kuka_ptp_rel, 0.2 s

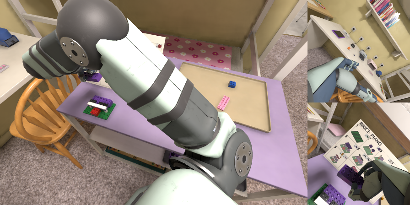R joints 137 -13 14 82 48 -31 53, 599 -202 178, 12 0 -99, 39 -92 5, 16, tips 13 19 91, 14 58 92, 5 38 53, -8 36 46. L joints 150 39 -21 142 -67 50 17, 501 261 256, 78 -62 9, -61 -73 31, 81, tips 13 10 103, 18 -89 104, 3 -89 105, -11 -90 102. Torso joints 624. Base. Head -47 53. Camera 104 -53 589, 40 -44 -80, -74 -68 0

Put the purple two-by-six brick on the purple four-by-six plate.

R: PTP_REL {A1 -5.35, A2 -0.10, A3 -0.30, A4 -0.34, A5 -0.72, A6 0.98, A7 0.52}
R: GRIP(1.6)
L: PTP_REL {A1 0.03, A2 0.04, A3 -0.04, A4 0.03, A5 -0.03, A6 -0.03, A7 -0.06}
